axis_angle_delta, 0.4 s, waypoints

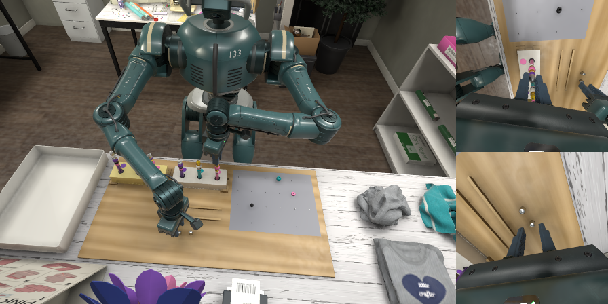R 562 -81 854, 0 0 -100, 97 -25 0, 28. L 360 26 968, 0 -1 -100, 96 -27 0, 13. Base. Camera 886 74 1647, -64 -2 -77, -6 100 3

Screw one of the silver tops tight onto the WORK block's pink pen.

right position: 0.0 0.0 0.0
left position: 0.0 0.1 -0.2; rotation: 0.00 -0.01 -1.00 43.3; gripper: 0.8
base: 0.0 0.0 0.0
